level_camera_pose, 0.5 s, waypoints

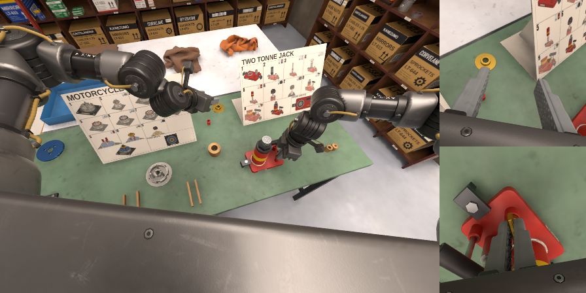R 248 610 315, -11 99 1, -17 -1 -98, 5. L -39 426 459, 43 59 69, 85 0 -53, 54. Base. Camera 670, 0 86 51, 100 0 0
R562652329489599501483499402005 L490606365543559569585500447054 B500500500

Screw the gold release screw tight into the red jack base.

R562652329488599501484499401042
